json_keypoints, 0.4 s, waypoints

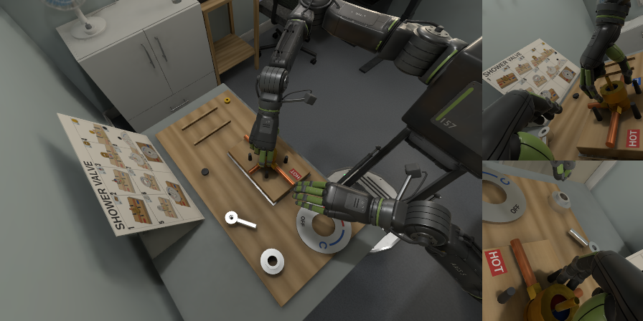R 465 -314 96, -1 0 -100, 77 64 -1, 63, tips 15 8 124, 24 86 125, 6 86 125, -10 41 66, -22 39 59. L 463 -114 149, 8 -44 -89, -56 72 -41, 96, tips 15 12 123, 21 -106 124, 4 -106 125, -13 -107 122, -28 -104 102. Camera 707 -55 720, -22 -41 -88, -81 58 -7
{"right": {"points": [465.7, -313.9, 216.2, 432.8, -340.7, 96.5, 496.9, -287.5, 95.9], "thumb": [15.0, 7.7, 124.4], "index": [24.1, 85.9, 125.4], "middle": [6.0, 86.0, 125.4], "ring": [-9.6, 40.5, 65.7], "little": [-21.6, 39.3, 59.4]}, "left": {"points": [453.1, -61.4, 256.1, 430.4, -72.4, 125.3, 495.3, -156.2, 172.4], "thumb": [15.0, 12.0, 123.1], "index": [21.1, -105.7, 124.2], "middle": [4.0, -106.2, 125.3], "ring": [-12.6, -106.9, 121.5], "little": [-28.1, -104.4, 102.2]}}

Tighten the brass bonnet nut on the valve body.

{"right": {"points": [465.5, -313.2, 216.5, 459.1, -355.5, 96.8, 470.0, -272.7, 96.1], "thumb": [15.0, 7.4, 124.4], "index": [24.0, 86.8, 125.5], "middle": [6.1, 85.8, 125.4], "ring": [-9.6, 40.4, 65.2], "little": [-21.3, 39.6, 59.5]}, "left": {"points": [453.3, -61.2, 256.1, 430.6, -72.2, 125.2, 495.5, -156.0, 172.4]}}
